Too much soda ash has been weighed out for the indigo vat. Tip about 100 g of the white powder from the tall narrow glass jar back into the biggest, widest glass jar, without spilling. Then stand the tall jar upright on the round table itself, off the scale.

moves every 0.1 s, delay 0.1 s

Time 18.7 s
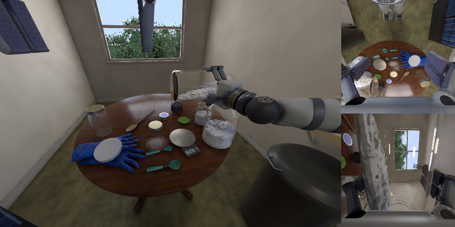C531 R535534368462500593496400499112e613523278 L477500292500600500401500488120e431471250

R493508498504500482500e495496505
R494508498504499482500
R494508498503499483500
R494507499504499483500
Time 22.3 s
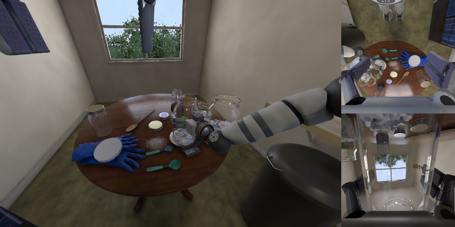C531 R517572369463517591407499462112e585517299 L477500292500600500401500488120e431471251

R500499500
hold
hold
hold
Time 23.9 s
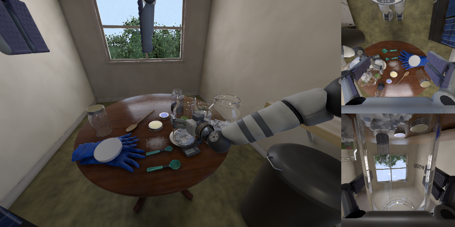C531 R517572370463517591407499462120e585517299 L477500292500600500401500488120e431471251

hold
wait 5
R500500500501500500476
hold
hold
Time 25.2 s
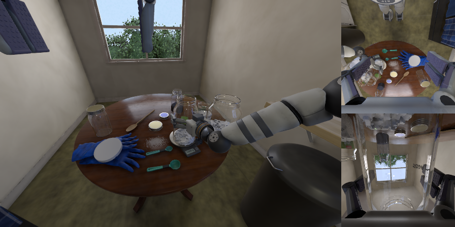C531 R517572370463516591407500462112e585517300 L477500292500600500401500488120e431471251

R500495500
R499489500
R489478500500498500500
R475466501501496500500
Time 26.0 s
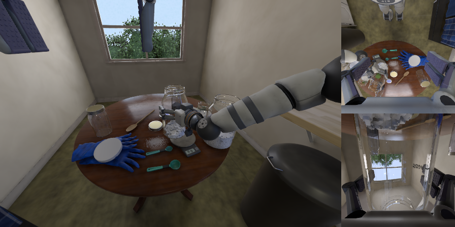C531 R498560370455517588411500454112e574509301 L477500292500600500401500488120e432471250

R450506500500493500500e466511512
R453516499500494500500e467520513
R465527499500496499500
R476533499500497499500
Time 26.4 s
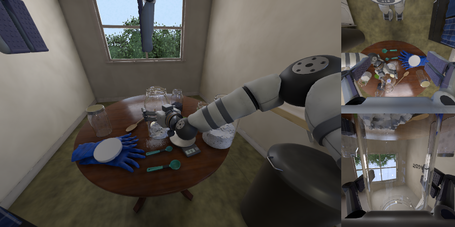C531 R480566370449516584415500448112e561515305 L477499292500600500401500488120e432471250

R488533499
R496527499
R500517500
R501510499
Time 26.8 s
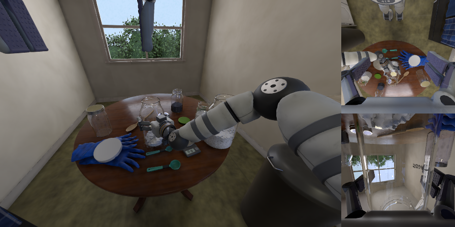C531 R477576370447516583415500447112e557522307 L477499292500600500401500488120e432471250

R500505499
hold
hold
hold
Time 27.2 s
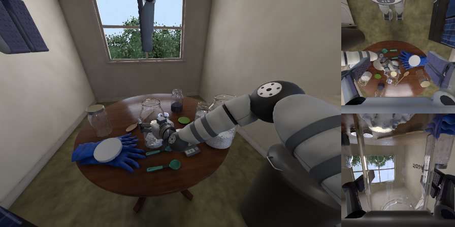C531 R477578371447516583415500447112e556524308 L477500292500600500401500488120e431471250

hold
R500499500500500500500
hold
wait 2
R500500500500500500510
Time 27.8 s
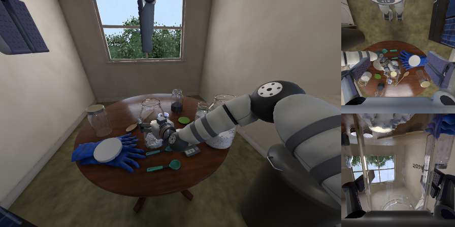C531 R477578370447516583415500447112e556524308 L477500292500600500401500488120e431471251

hold
hold
hold
hold
hold
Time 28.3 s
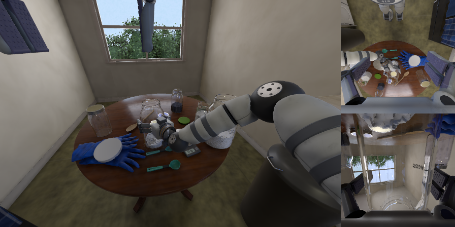C531 R477578371447516583415500447120e556524308 L477500292500600500401500488120e431471251

R501500498
R504500494
R508498487
R513493478
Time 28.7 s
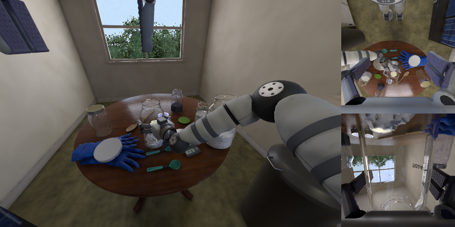C531 R478578369447516583415500447120e557524308 L477500292500600500401500488120e432471251

R517488473
R519483471
R519479471
R518475473
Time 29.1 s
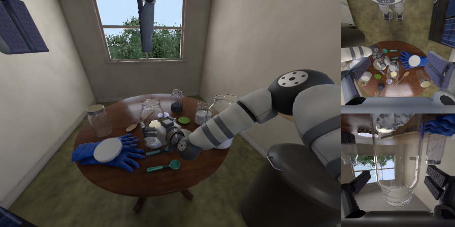C531 R484573358447517583415500447120e563519306 L477500292500600500401500488120e431471251

R515474477
R511476483
R506483489
R503491495
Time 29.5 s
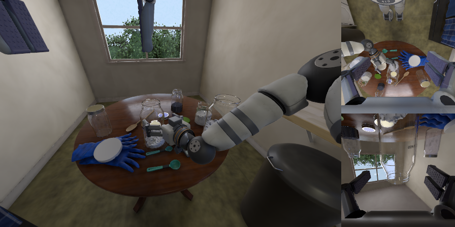C531 R490564350447517583415500447120e570510302 L477500292500600500401500488120e431471251

hold
R500499500
hold
hold
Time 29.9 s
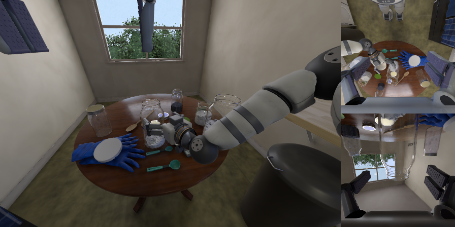C531 R490562349447517583415500447120e571508301 L477500292500600500401500488120e431471251

hold
hold
hold
hold
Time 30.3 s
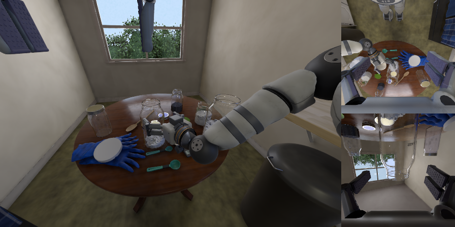C531 R490562349447516583415500447120e571508301 L477500292500600500401500488120e431471251

hold
hold
hold
hold
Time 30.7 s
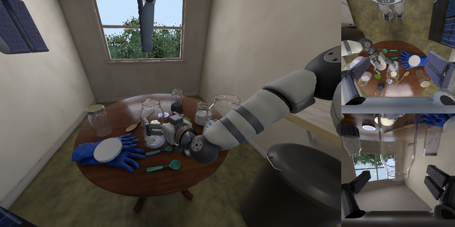C531 R490562349447516583415500447120e571508301 L477500292500600500401500488120e431471251

done
